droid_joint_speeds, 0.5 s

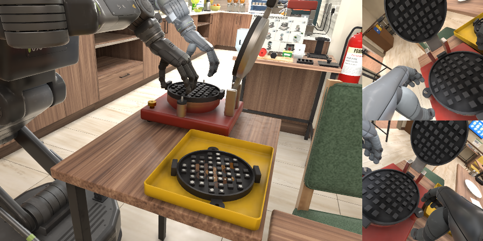R joints 103 12 -90 103 57 -82 89, 496 80 884, -1 9 -100, 99 12 0, 66, tips 15 8 125, 21 91 126, 4 88 125, -12 88 121, -28 95 107. L joints 127 67 -118 121 67 -60 66, 501 272 885, 0 -9 -100, -100 -5 0, 66, tips 15 -7 124, 21 -87 126, 4 -89 126, -13 -90 122, -28 -94 107. Torso joints 185. Base. Camera 784 -612 1116, -33 85 -42, 92 38 5

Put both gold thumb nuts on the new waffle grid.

[0.01, 0.07, 0.01, 0.22, 0.03, 0.09, -0.18, 0.61, 0.000, 0.016, 0.000, 0.000, -0.030, 0.000, 0.000, -0.022, 0.000, 0.000, -0.022, 0.000, 0.000, -0.033, 0.003, 0.06, 0.08, 0.00, 0.33, -0.15, -0.33, 0.38, 0.59, 0.000, -0.018, -0.001, 0.000, 0.022, 0.000, 0.000, 0.020, -0.001, 0.000, 0.025, 0.000, 0.000, 0.027, 0.001, -0.001, 0.000, 0.000, 0.000]
